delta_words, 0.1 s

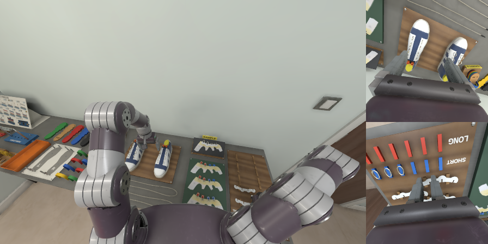R 411 836 167, -1 100 0, -98 -1 17, 22. L -204 635 435, 0 100 0, -100 0 2, 94. Base. Camera 886, 0 69 72, 100 0 0

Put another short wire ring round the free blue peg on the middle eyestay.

R right 38 down 8 near 25 cw 1 L right 0 tipaway 0 B500500500
